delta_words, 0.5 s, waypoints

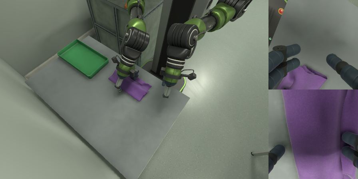R -34 594 371, 0 100 1, 64 0 77, 84, tips 0 -51 146, 12 50 147, -12 50 147. L 138 533 302, 0 100 0, -24 0 -97, 38, tips 0 28 146, 12 -27 147, -12 -27 146. Base. Camera 619, 0 87 49, 100 0 0

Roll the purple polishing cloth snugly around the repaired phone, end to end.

R down 12 tipaway 0 open 1t500500500i500500500m500501500 L right 0 open 1t500500500i500500500m500500500 B500500500
